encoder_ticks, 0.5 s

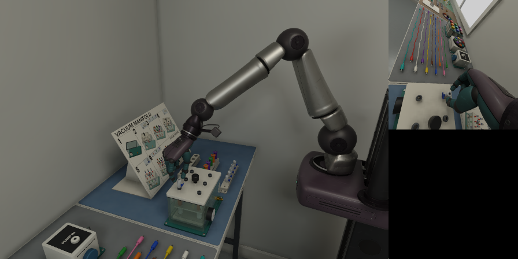R joints -7 31 26 97 22 27 -58, 502 314 171, 0 0 -100, 41 91 1, 10, tips 15 29 124, 15 63 125, 7 44 65, -10 42 57, -22 41 52. Torso joints 721. Base. Camera 112 912 643, 44 -81 -39, -88 -48 -1
1969,2404,2341,3146,2303,2354,1391,10,15,29,124,15,63,125,7,44,65,-10,42,57,-22,41,52,721,0,0,2048

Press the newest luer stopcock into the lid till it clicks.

2003,2372,2355,3174,2314,2372,1375,10,15,28,124,16,66,125,6,43,73,-10,40,63,-21,39,57,721,0,0,2048
